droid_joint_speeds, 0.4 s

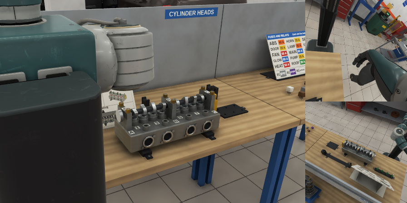R joints 82 16 -91 68 -59 86 84, 508 49 219, 1 1 -100, -82 57 0, 29, tips 15 25 124, 24 69 126, 6 69 126, -10 40 66, -21 39 59. Torso joints 849. Base. Camera -388 35 640, 79 -45 -42, -49 -87 3

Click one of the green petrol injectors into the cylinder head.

[0.04, 0.04, 0.00, -0.14, 0.00, 0.32, -0.41, 0.65, 0.001, -0.005, 0.000, -0.002, 0.004, 0.000, 0.000, 0.005, 0.000, 0.000, 0.000, 0.000, 0.000, 0.000, 0.000, 0.000, 0.000, 0.000, 0.000]
